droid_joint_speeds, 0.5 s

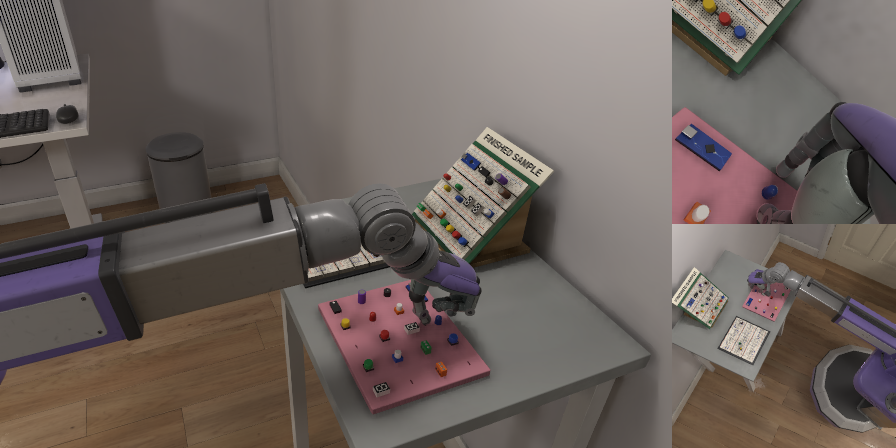R joints -12 95 166 4 -58 -6, 783 180 833, 0 0 -100, 96 29 0, 11, tips 15 26 122, 15 69 123, 7 36 87, -9 32 79, -18 33 70. Torso joints 480. Camera 597 -387 1379, 5 83 -56, 100 -7 -1

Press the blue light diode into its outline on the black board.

[0.00, -0.01, -0.001, 0.00, 0.01, 0.00, 0.93, 0.000, 0.013, 0.001, 0.000, -0.004, 0.000, 0.000, 0.000, 0.000, 0.000, 0.000, 0.000, 0.000, 0.000, 0.000, 0.000]
